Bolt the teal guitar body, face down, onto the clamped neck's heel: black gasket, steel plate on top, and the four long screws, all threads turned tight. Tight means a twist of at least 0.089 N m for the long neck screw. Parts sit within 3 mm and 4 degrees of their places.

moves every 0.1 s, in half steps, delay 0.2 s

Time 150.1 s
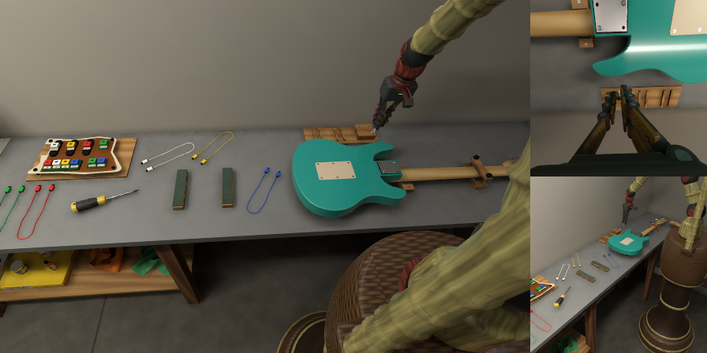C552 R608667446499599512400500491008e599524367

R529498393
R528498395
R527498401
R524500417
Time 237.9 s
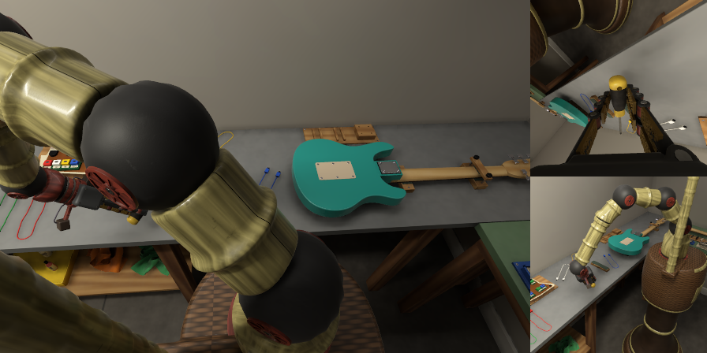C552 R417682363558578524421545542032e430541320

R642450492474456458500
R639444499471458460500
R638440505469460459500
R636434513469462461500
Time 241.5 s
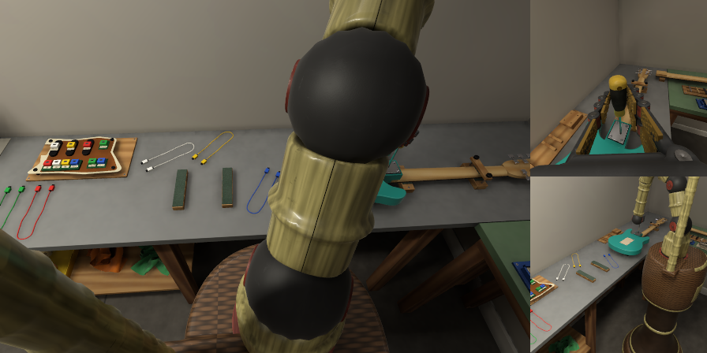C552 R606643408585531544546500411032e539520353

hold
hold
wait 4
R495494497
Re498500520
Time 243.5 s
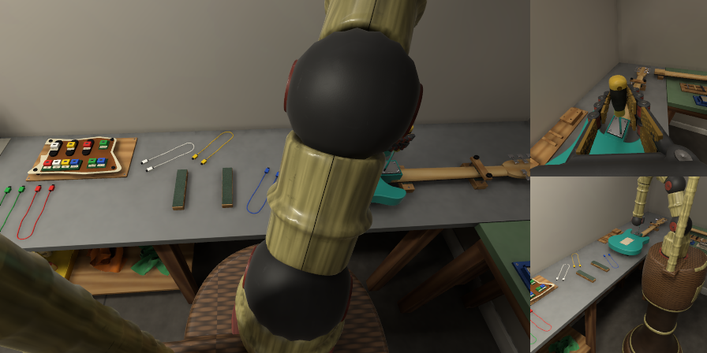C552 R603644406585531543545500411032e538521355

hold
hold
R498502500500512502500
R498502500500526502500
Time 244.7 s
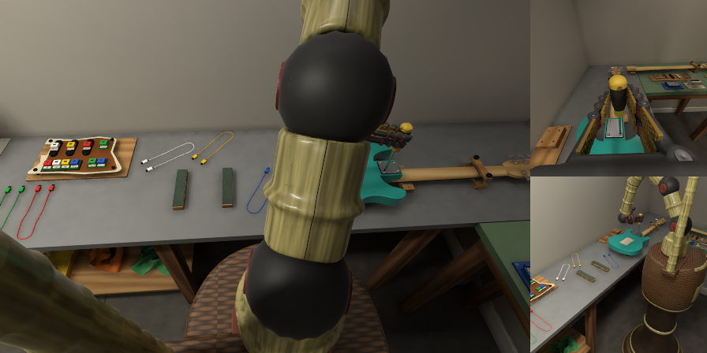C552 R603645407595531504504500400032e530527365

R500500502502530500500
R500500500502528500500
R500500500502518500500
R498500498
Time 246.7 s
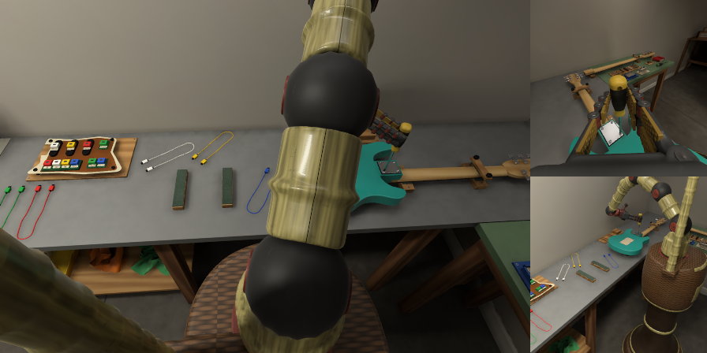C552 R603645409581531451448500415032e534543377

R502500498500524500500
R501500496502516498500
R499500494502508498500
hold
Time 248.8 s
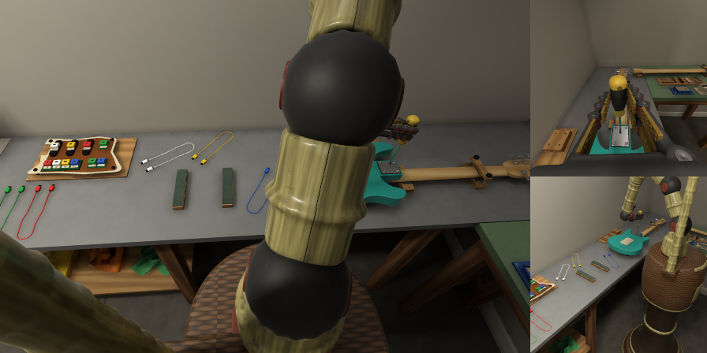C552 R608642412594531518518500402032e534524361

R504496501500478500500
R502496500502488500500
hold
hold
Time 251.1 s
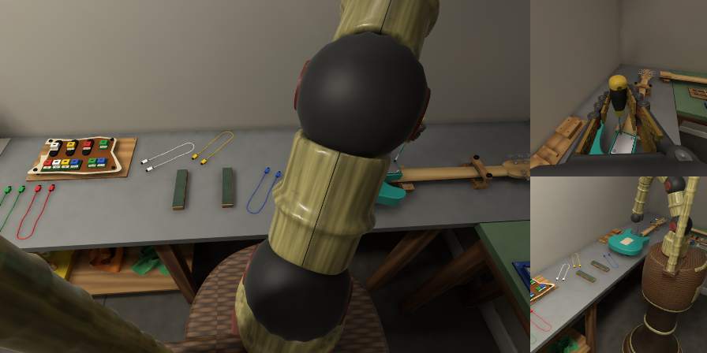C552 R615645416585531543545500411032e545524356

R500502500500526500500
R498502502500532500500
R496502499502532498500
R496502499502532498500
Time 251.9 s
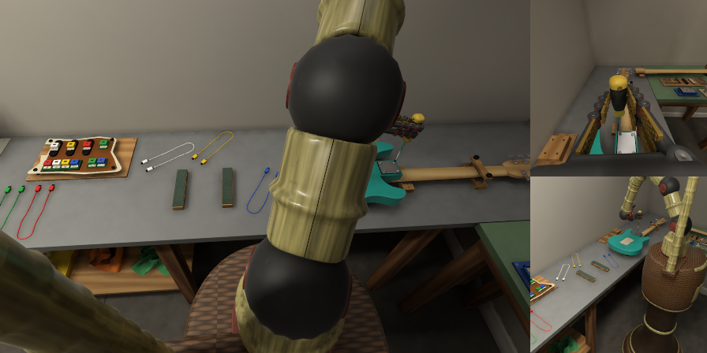C552 R615645418595531509510499400032e538529365

R498500502502532500500
R498500500502530498500
R498498502502528498500
R498498500502518500500
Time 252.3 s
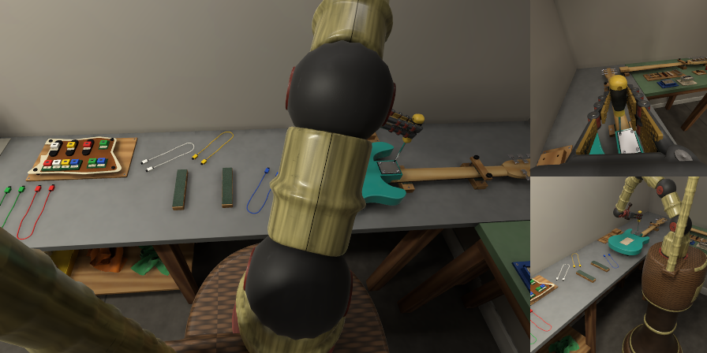C552 R615645418594532487486499401032e536535370

hold
hold
hold
hold
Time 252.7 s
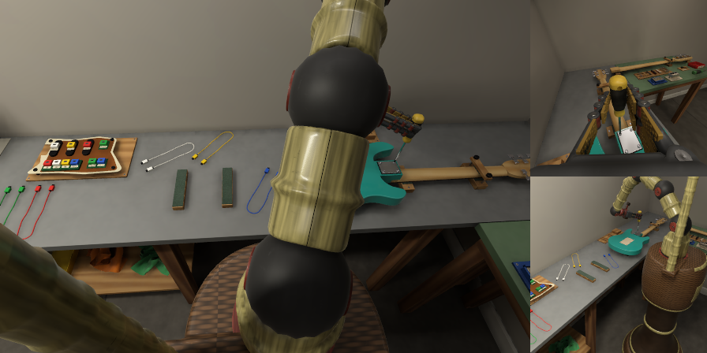C552 R615645419592532476476499403032e537539374

hold
R498498500500512500500
R500498502502522500500
R500498502502528498500
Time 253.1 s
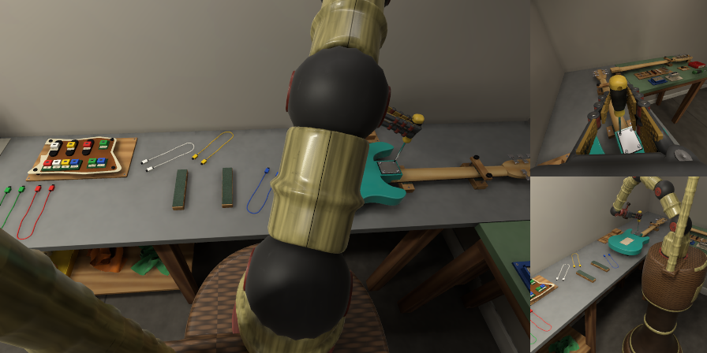C552 R615645419592532476475499403032e537539374

R498498500502526498500
R498498498502526498500
R500498498502526498500
R500498498502518498500
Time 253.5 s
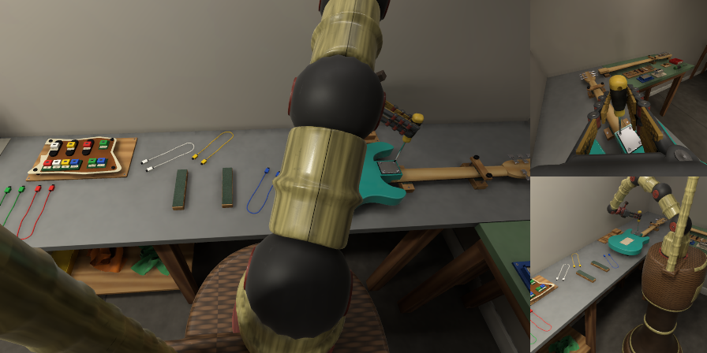C552 R615645420586531459457498410032e538546378

R499498496
hold
hold
hold
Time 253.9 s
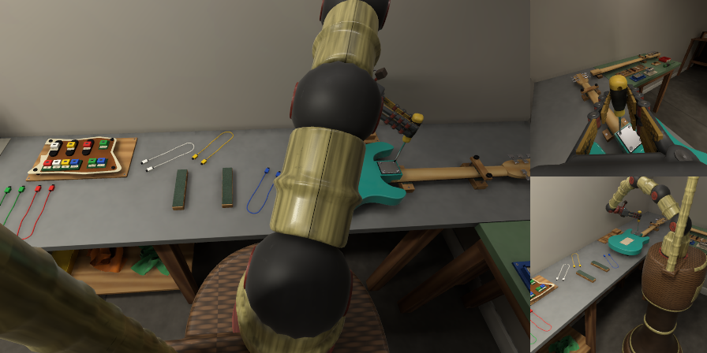C552 R615645420581531451449498414032e540551380

R501492496502498500500
R499486496502494500500
R495480495502486500500
R489478492500480498500
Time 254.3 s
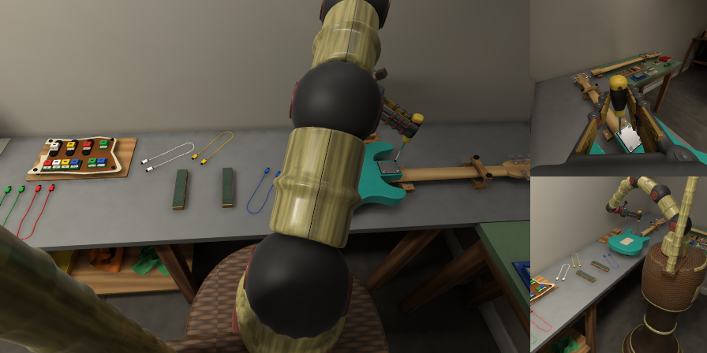C552 R615645420582532452450499413032e540550379

R484482489500470498500
R480488486500458500500
R477492483500446500500
R473494480500440500500
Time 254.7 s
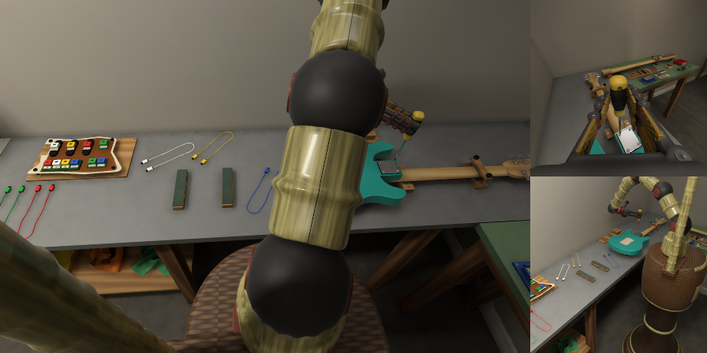C552 R614642419588531465463500407032e537541375

R474494478500438502500
R475496481500440502500
R479496484500444500500
R482498486500450500500
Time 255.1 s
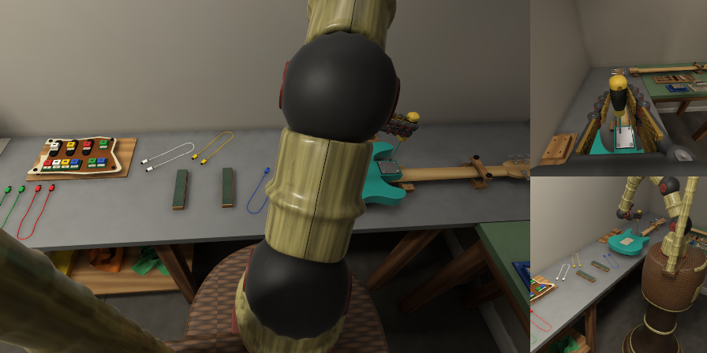C552 R609642415595531505505500400032e533527364

R488496489500462500500
R491496492500476500500
R496494497500490500500
hold
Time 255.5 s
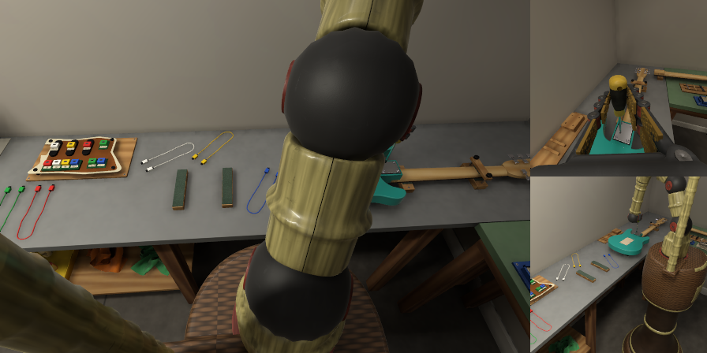C552 R605642412586532540542500409032e536521355

Re507496518
hold
R499496496
hold
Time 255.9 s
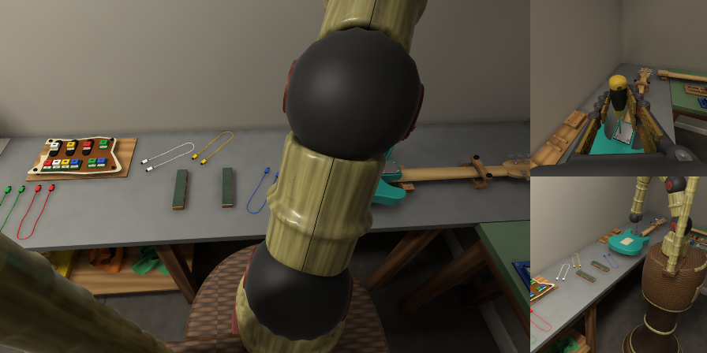C552 R605642412585532542545500411032e537519354

R499496496500498500500
hold
hold
hold
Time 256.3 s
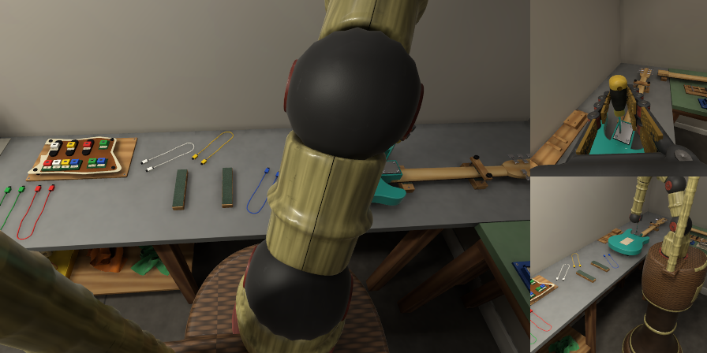C552 R605642412584532543545500411032e538519354

R490502508
R484506517498500498500
R485508515
R493510507
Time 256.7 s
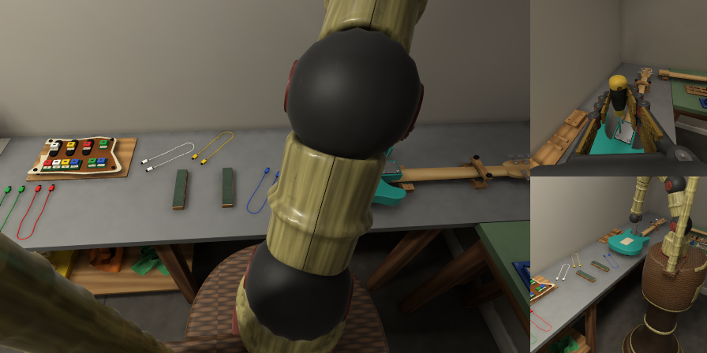C552 R604642413584532543546500411032e537520355

R498510498
R499508496
R499504496
hold
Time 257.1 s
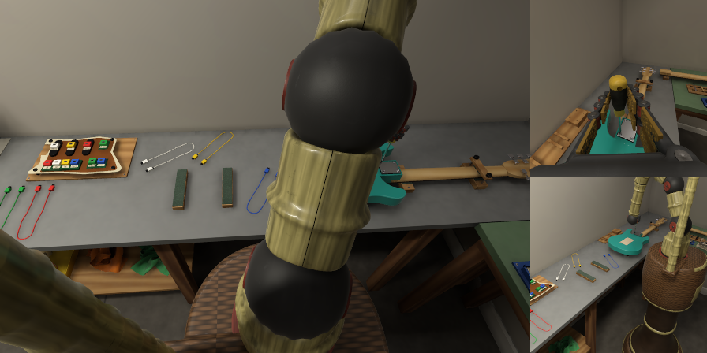C552 R603645415585531543545499411032e536523358

hold
hold
R500502500500514500500
R500502500500526500500
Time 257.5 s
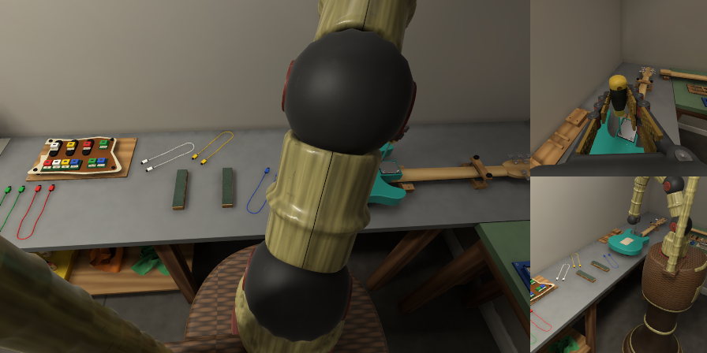C552 R603645415585531543545499411032e536523358

R498502502500532500500
R498502500502532500500
R498502498502532500500
R498502498502530500500
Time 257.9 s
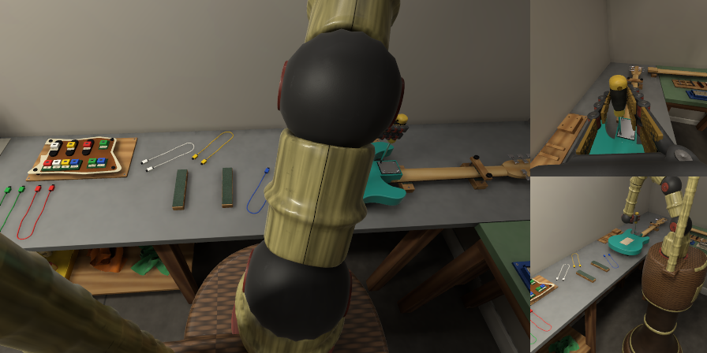C552 R602645416591531526528498404032e532525362

R500502498502530500500
R500502498502530500500
R500500500502532500500
R500500500502532500500
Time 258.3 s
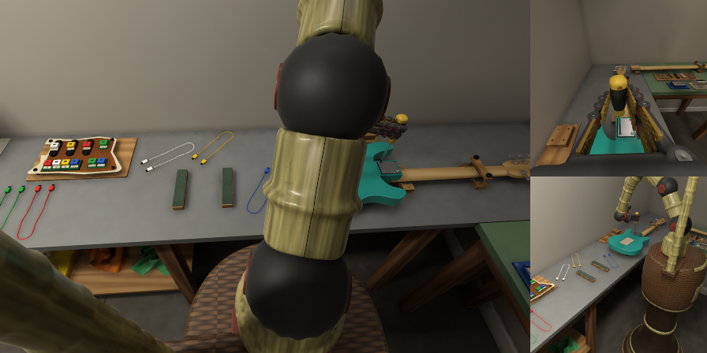C552 R602645417595532504504498400032e529529367

R500498500502530498500
R498500500502528498500
R498500500502518500500
hold
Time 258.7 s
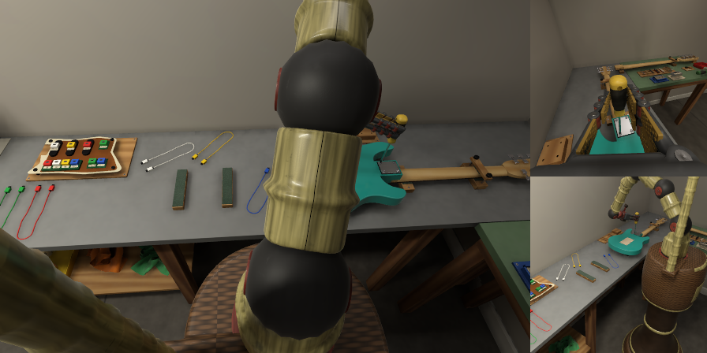C552 R602645417593531482481499402032e529535372

R499500496502500500500
hold
hold
R502498500500512502500
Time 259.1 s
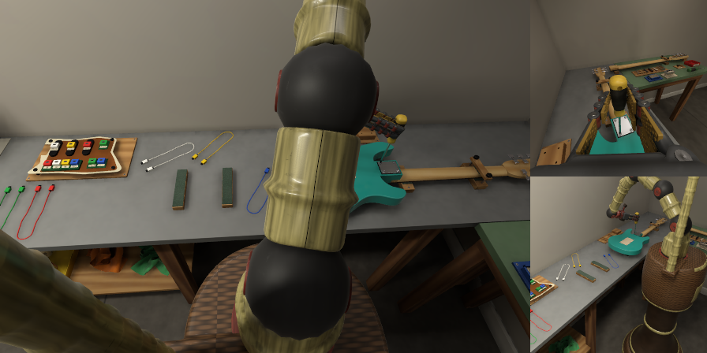C552 R602645418592531477476499403032e529538374

R502498500500522500500
R502498500500528500500
R500500498502526498500
R498500498502526498500
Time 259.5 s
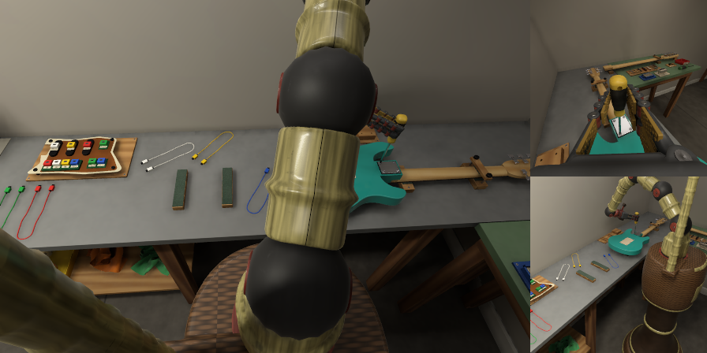C552 R603645418590532469468498405032e530540376

R498500498502526498500
R500500498502518500500
hold
hold
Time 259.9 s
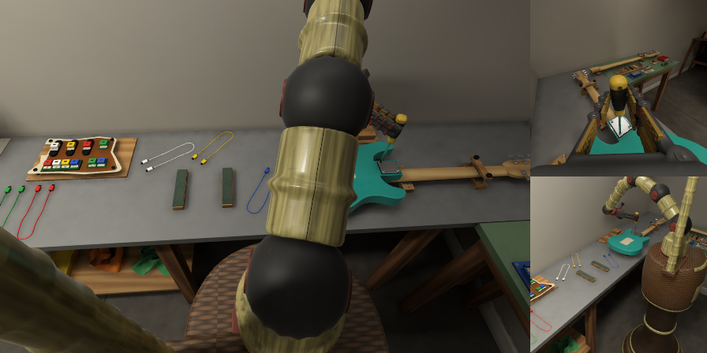C552 R603645419582531452450498414032e532547380

R499492496502498498500
R499486496500494500500
R501480494500488500500
R502480490500480500500
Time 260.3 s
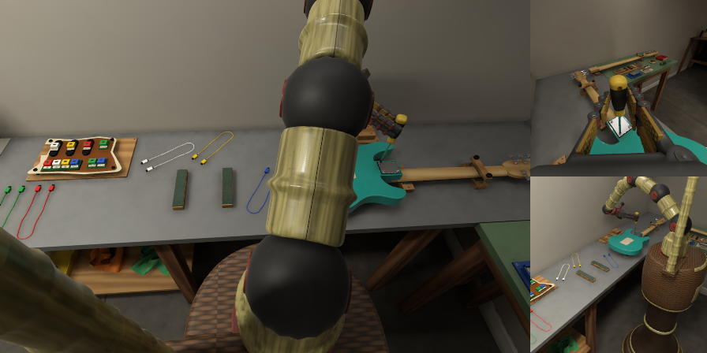C552 R603645419582532453450499413032e533548380

R505482485500468500500
R508488481500456500500
R511492478500446500500
R513494476500440500500
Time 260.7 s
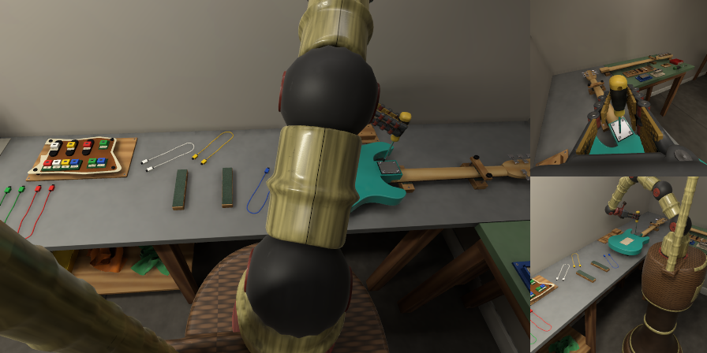C552 R604642417588532465463499407032e531539375

R515496474500438500500
R518496473500438502500
R517496477500444502500
R514496478500450500500
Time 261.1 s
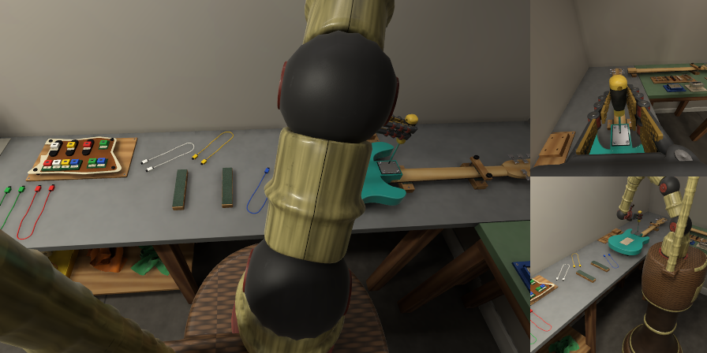C552 R607642412595531510511499401032e532526364

R509498485500462500500
R506498491500476500500
R501496496500488500500
R499496496
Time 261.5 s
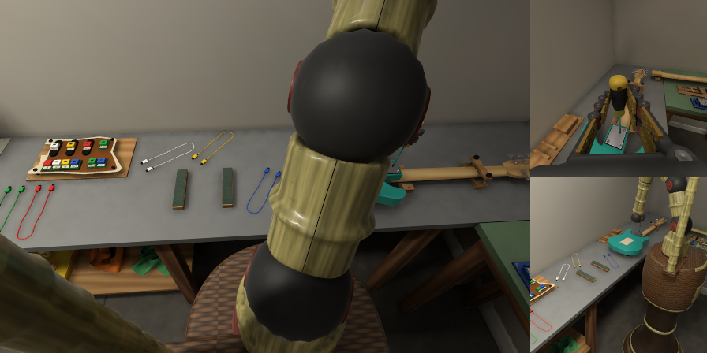C552 R610642408586532540543499410032e540520353

hold
hold
hold
hold
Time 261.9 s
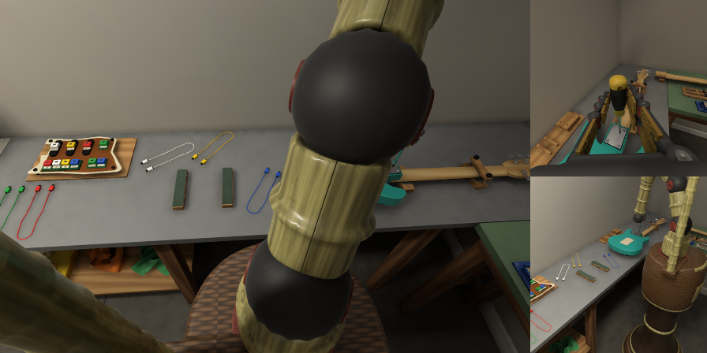C552 R610642408584532543546499411032e542519352

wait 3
R511498496
R522500492
R526504491
R520504492
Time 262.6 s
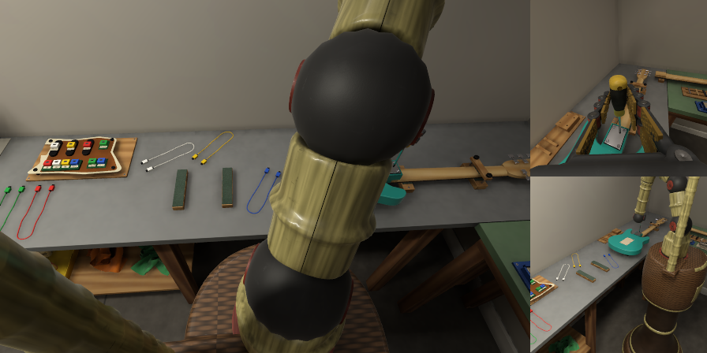C552 R611642408585532543546499411032e543520351

R509506494
R501506496
R496508497
R496506497
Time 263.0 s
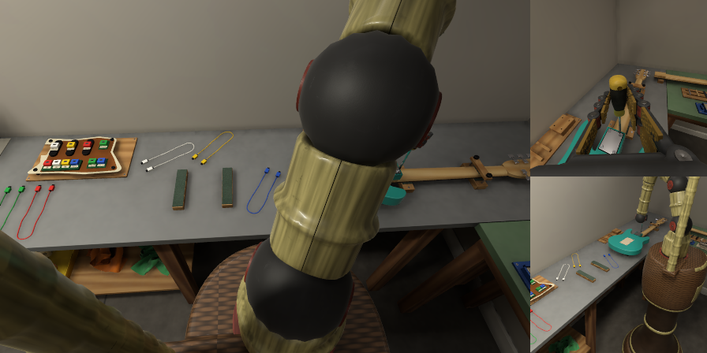C552 R616644407585532543546499411032e546521351

R498502498
Re506506522
hold
hold
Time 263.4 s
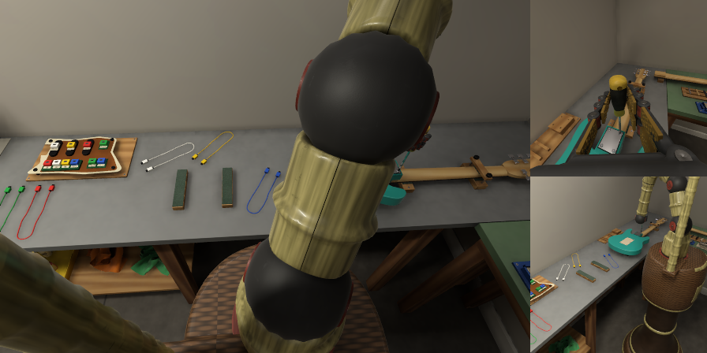C552 R616645407585532543546499411032e546523352

hold
R498500500500514498500
R498500500500526500500
R498500502500532500500
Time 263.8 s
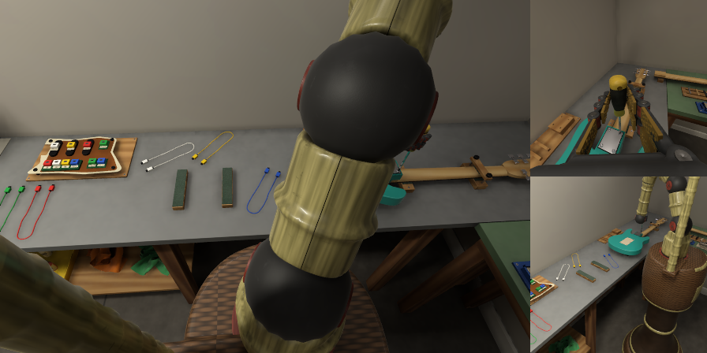C552 R616645407585532543545499411032e547522353

R496500499502532498500
R496500499504532499500
R498500498504530501500
R500500500504530501500
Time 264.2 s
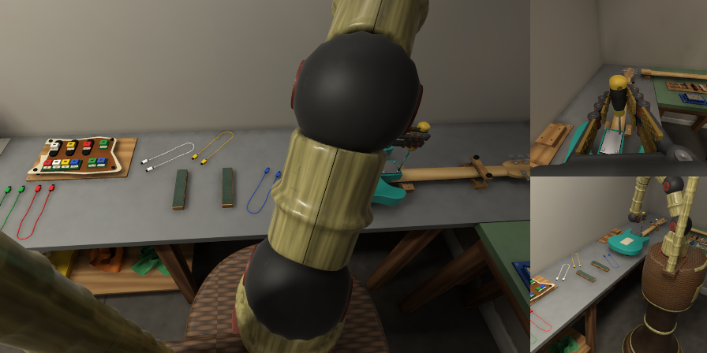C552 R616645408592532523525497403032e541525359

R500500500502530500500
R498500500502532498500
R498500500502532498500
R498498502502530500500
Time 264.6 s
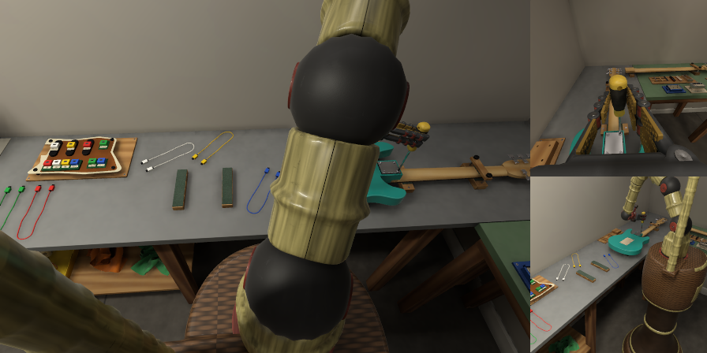C552 R616645409595532501502498400032e538529365

R500498502502528500500
R500498500502518500500
hold
hold
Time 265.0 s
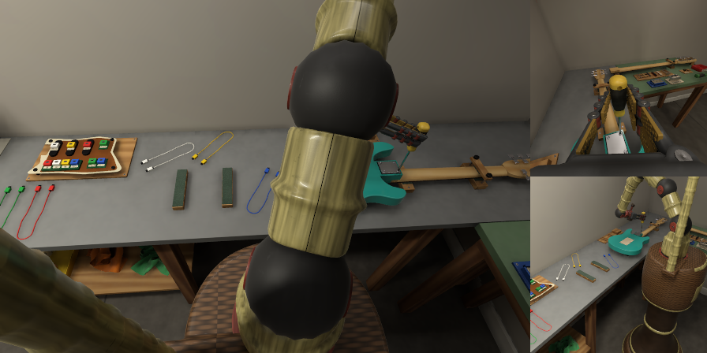C552 R616645410593532479479498402032e538535370

R498498498504512499500
R500498500502522500500
R502498502500526500500
R500498500502526498500
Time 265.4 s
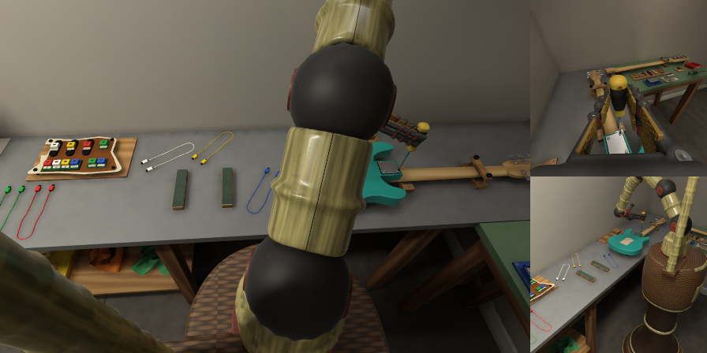C552 R616645409591531474473499404032e538536371

R500498498504528499500
R500498498504526499500
R498498498502516498500
hold
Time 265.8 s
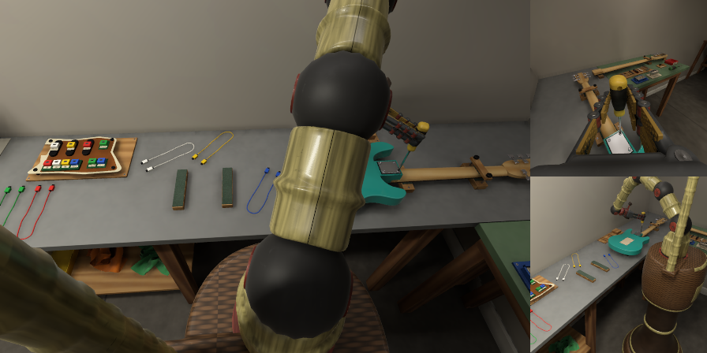C552 R616645410584532456455498411032e540543375

hold
hold
hold
R501492496502498500500
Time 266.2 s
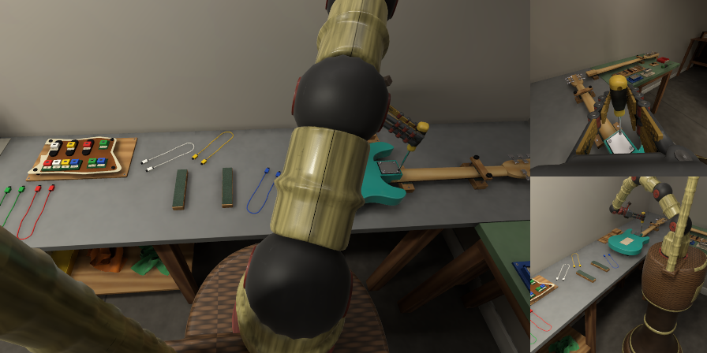C552 R616645410582532451449498414032e541545376

R499484496502494500500
R498474498
R495470497500498498500
R484474499498498500500
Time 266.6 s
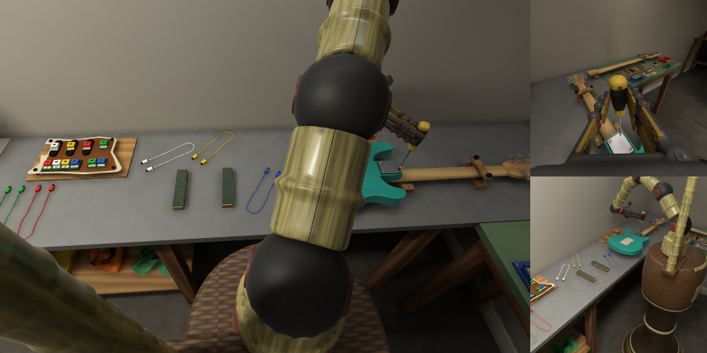C552 R616645410582532453451499413032e541543376

R467478500496494499500
R447476500496490499500
R429472498494488501500
R406468500494486501500
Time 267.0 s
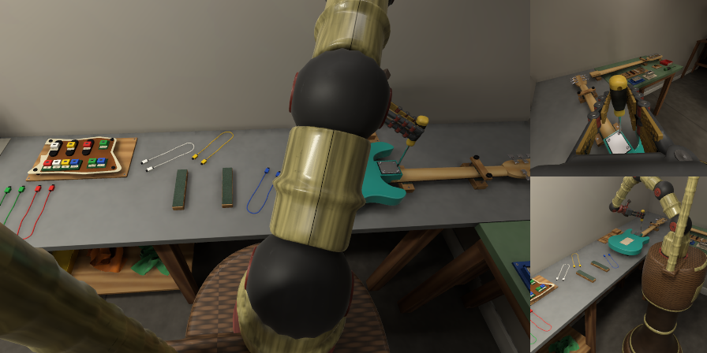C552 R612640411584531456455497411032e538539374

R389470494496484501500
R376474477508490500500
R370478458523498498500
R369484441533504496500
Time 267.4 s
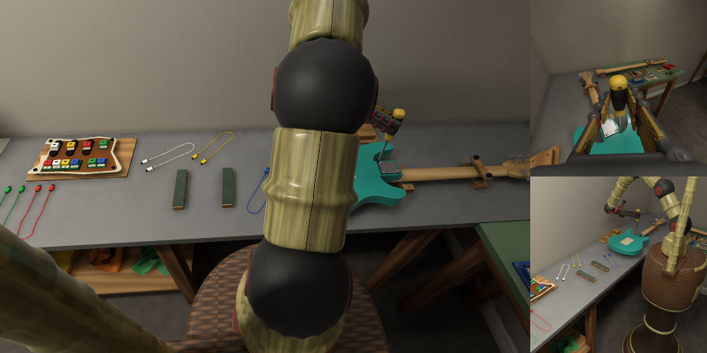C552 R591634410589531465465495406032e525531371

R369490433542508496500
R369498431543510498500
R371504433543510498500
R370512437543510498500
